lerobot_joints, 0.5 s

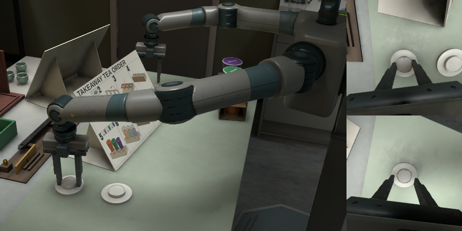R joints 86 8 -93 53 89 -85 -69, 761 -50 855, 0 0 -100, -91 -41 0, 64. L joints 91 62 -110 56 101 -74 -73, 621 680 823, 0 0 -100, -91 -42 0, 50. Torso joints 663. Base. Camera -154 1516 1712, 39 -77 -50, -88 -47 5
{"right_j1.pos": 86.0, "right_j2.pos": 8.2, "right_j3.pos": -92.7, "right_j4.pos": 53.3, "right_j5.pos": 89.0, "right_j6.pos": -84.8, "right_j7.pos": -69.2, "right_grip.pos": 50, "left_j1.pos": 90.8, "left_j2.pos": 62.4, "left_j3.pos": -109.8, "left_j4.pos": 56.5, "left_j5.pos": 101.3, "left_j6.pos": -74.1, "left_j7.pos": -72.9, "left_grip.pos": 39, "t1.pos": 663.2, "forward.pos": 0.0, "left.pos": 0.0, "turn_left.pos": 0.0}

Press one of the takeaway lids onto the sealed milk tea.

{"right_j1.pos": 86.1, "right_j2.pos": 8.2, "right_j3.pos": -92.6, "right_j4.pos": 53.4, "right_j5.pos": 89.0, "right_j6.pos": -84.9, "right_j7.pos": -69.1, "right_grip.pos": 50, "left_j1.pos": 103.0, "left_j2.pos": 69.9, "left_j3.pos": -112.0, "left_j4.pos": 75.1, "left_j5.pos": 97.0, "left_j6.pos": -81.4, "left_j7.pos": -61.6, "left_grip.pos": 38, "t1.pos": 661.8, "forward.pos": 0.0, "left.pos": -0.2, "turn_left.pos": 0.0}
